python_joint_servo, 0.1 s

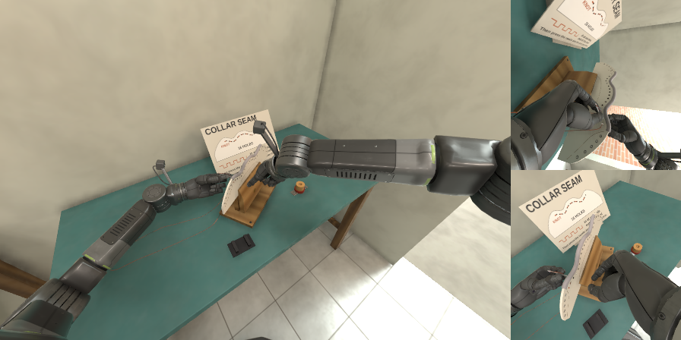R joints 107 11 -105 93 72 -49 123, 511 140 186, -12 65 -75, 93 -19 -31, 0, tips 15 35 124, 16 58 125, 6 43 74, -10 40 66, -21 39 60. L joints 18 45 -12 92 129 -44 47, 525 231 177, 10 -93 35, -86 10 50, 0, tips 15 -39 124, 16 -53 126, 6 -44 70, -10 -41 62, -21 -40 56. Torso joints 241. Base. Head 14 35. Camera 122 24 578, 73 20 -65, 25 -97 -2
right.servo_j([1.876, 0.188, -1.839, 1.616, 1.258, -0.854, 2.140])
right.gripper.move(0.000)
right.move_thumb(0.015, 0.035, 0.124)
right.move_index(0.016, 0.058, 0.125)
right.move_middle(0.006, 0.043, 0.074)
right.move_ring(-0.010, 0.040, 0.066)
right.move_little(-0.021, 0.039, 0.060)
left.servo_j([0.316, 0.793, -0.210, 1.603, 2.256, -0.773, 0.821])
left.gripper.move(0.000)
left.move_thumb(0.015, -0.039, 0.124)
left.move_index(0.016, -0.053, 0.126)
left.move_middle(0.006, -0.044, 0.070)
left.move_ring(-0.010, -0.041, 0.062)
left.move_little(-0.021, -0.040, 0.056)
torso.move(0.241)
base.move(0.000, 0.000, 0.000)
head.move(0.249, 0.618)

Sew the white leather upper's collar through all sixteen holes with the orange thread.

right.gripper.move(0.001)
right.move_index(0.016, 0.059, 0.125)
left.servo_j([0.319, 0.804, -0.232, 1.614, 2.269, -0.752, 0.815])
left.move_thumb(0.015, -0.043, 0.123)
left.move_index(0.017, -0.049, 0.125)
left.move_middle(0.006, -0.044, 0.071)
